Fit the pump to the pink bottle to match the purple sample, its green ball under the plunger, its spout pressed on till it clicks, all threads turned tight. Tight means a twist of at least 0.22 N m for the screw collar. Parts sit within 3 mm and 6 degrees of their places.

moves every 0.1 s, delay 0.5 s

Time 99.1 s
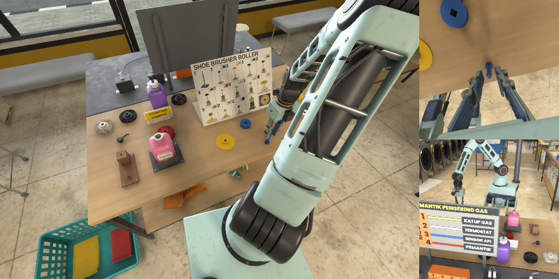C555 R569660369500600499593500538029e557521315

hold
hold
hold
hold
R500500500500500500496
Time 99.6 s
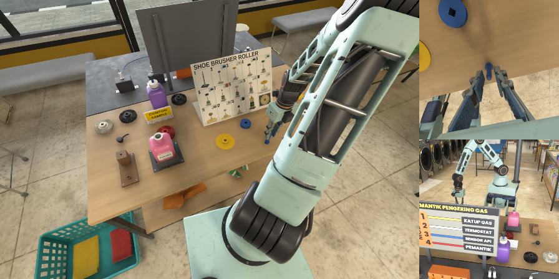C555 R569660369500600500593500538015e557522315

R500500500500500500504
hold
hold
hold
hold
R498490499
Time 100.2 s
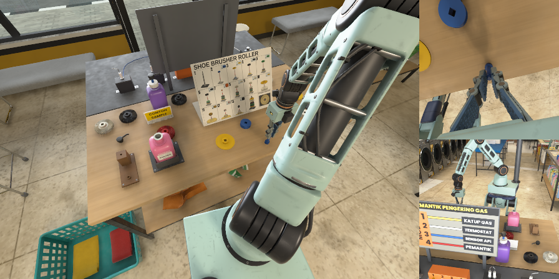C555 R569661369500600500593500538011e557522315

R495479499
R483475497
R470476495
R459479494
R454480493
R451481492500500500500
R450481491
R452482492
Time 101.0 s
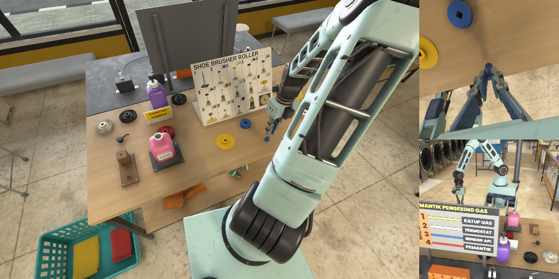C555 R563652368501600500593500538011e551515309

R452482493
R452482492
R452482492
R453482492
R452481493
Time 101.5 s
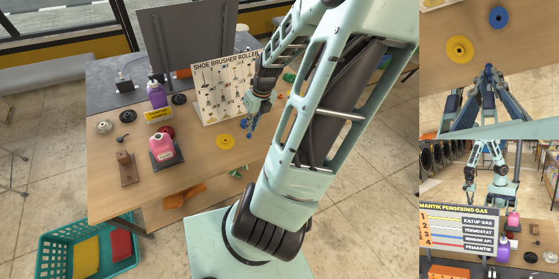C555 R537641363501600500592499538011e537508300

R452481493500499501500
R452481493
R451481492
R450481492
R451482492
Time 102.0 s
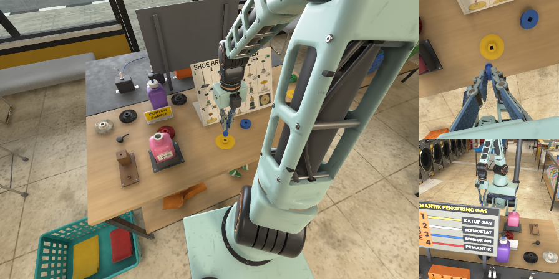C555 R511631358501600500592499538011e528504293

R451483492
R451485492500500500500e492503510
R450488492
R452494493
R455499493
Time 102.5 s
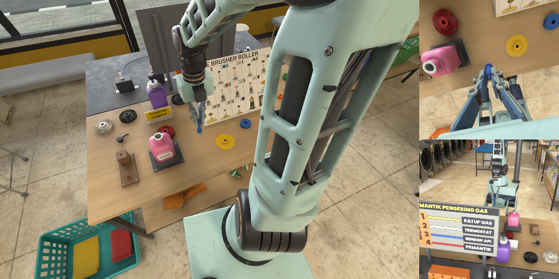C555 R483620354501600500592499539011e522504290

R468503495
R480504497
R491503499
R498501500501500501500
hold
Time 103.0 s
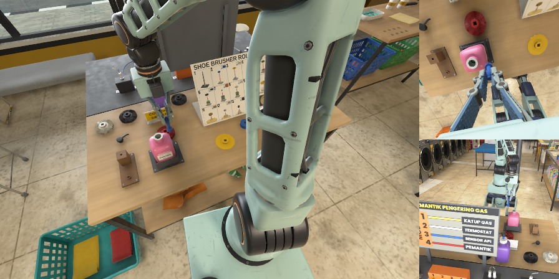C555 R457614349502600500592499539011e515507298

hold
R500508501499500500500
R500514501498500499500
R500513501
R500509500
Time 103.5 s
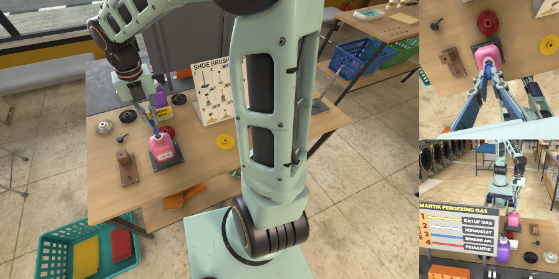C555 R449615348501600500592499539011e512508300

R500507500
R500509500
R500515500
R500520500
R500520500
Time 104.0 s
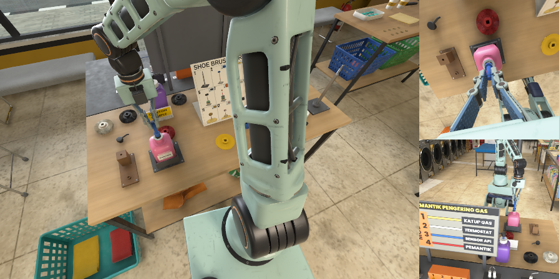C555 R449620348501600499592499539011e511510303

R500517500
R500510500
R500503500
hold
hold
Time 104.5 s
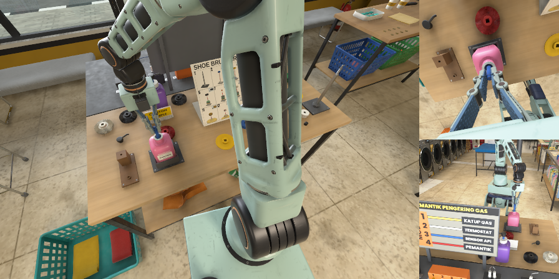C555 R449628348501600499592499539011e509512307

R500500500500500500519
hold
hold
hold
R500498500
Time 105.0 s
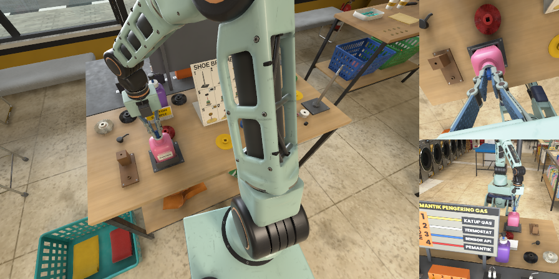C555 R449631348501600499592499539011e508512308

R500488500
R501478500
R504472501500502501500
R509472503500504501504
R521477508500505501500
